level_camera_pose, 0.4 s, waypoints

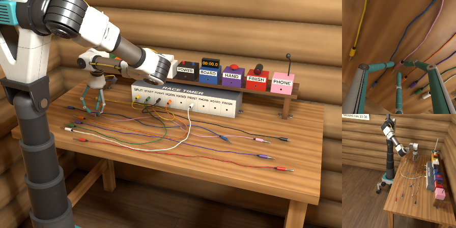R -367 825 1582, -17 98 13, -25 8 -96, 32, tips 0 -23 199, 19 11 199, -19 11 199. Base. Camera 856, 0 47 88, 100 1 0
R408706646483598513475508404032t500500500i500500500m500500500 B500500500

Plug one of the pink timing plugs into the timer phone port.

R409712645484598514470508405012t500504500i495497499m506497499
